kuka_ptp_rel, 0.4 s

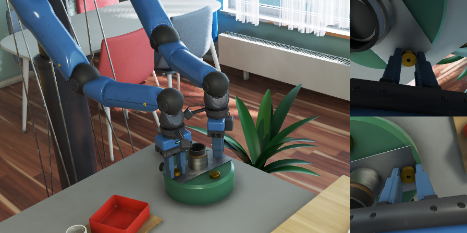R joints -10 33 62 0 -96 -157, 621 -121 89, 0 0 -100, -22 -98 0, 27. L joints -17 43 44 0 -88 51, 645 40 91, 0 0 -100, -55 83 0, 27. Torso joints 757. Base. Camera 1571 -998 912, -65 61 -45, 71 70 -7

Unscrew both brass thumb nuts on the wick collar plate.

R: PTP_REL {A1 -0.06, A2 0.23, A3 -0.32, A4 0.07, A5 -0.20, A6 -2.87}
R: GRIP(36.8)
L: PTP_REL {A1 -0.02, A2 -0.13, A3 0.31, A4 -0.03, A5 -0.16, A6 2.91}
L: GRIP(41.9)
